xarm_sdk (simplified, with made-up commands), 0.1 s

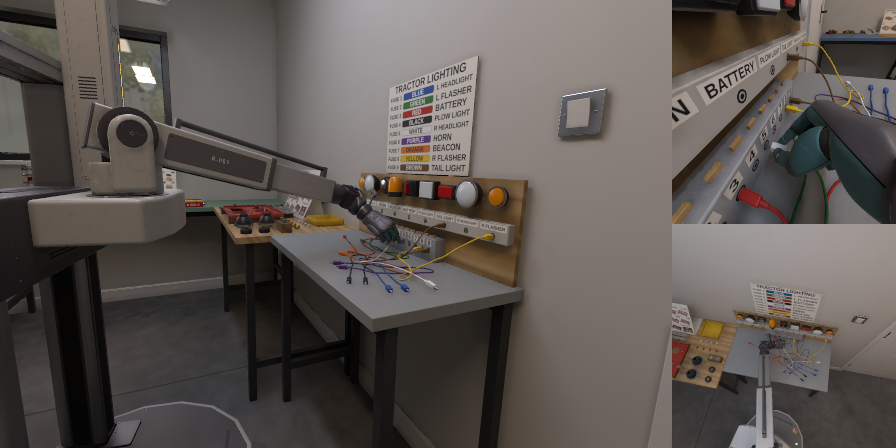R 810 226 824, 62 13 -77, 21 -98 1, 0, tips 16 41 121, 16 62 122, 7 33 70, -8 29 64, -17 31 57. Base. Camera 334 -853 1074, 23 96 -17, 97 -23 2
arm.set_servo_cartesian([810.1, 225.9, 824.0, 179.6, -39.4, 12.2])
arm.set_gripper_position(0)
arm.move_thumb(15.7, 41.1, 121.1)
arm.move_index(15.7, 61.8, 122.1)
arm.move_middle(6.9, 32.6, 70.2)
arm.move_ring(-7.8, 28.9, 64.0)
arm.move_little(-17.2, 30.7, 56.8)
base.move(0.0, 0.0, 0.0)

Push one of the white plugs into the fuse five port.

arm.set_servo_cartesian([814.4, 227.1, 823.6, 179.6, -39.4, 12.3])
arm.move_thumb(21.9, 63.6, 109.6)
arm.move_index(19.9, 37.2, 113.7)
arm.move_middle(6.8, 32.5, 70.5)
arm.move_ring(-8.1, 29.4, 63.3)
arm.move_little(-16.2, 31.0, 58.1)
base.move(0.1, 0.0, 0.0)
